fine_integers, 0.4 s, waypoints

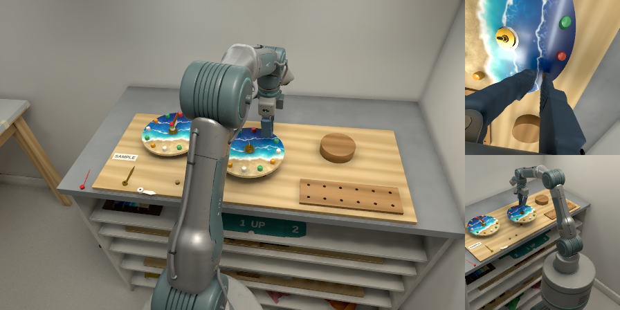R 604 -78 92, -1 -1 -100, 100 0 -1, 13. Base. Camera -201 -171 789, 68 19 -71, 21 -98 -5
60380,-7832,9229,22165,22239,-141,1313,0,0,0

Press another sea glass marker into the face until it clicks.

56994,-11024,9039,22170,22252,-148,1313,5,4,1
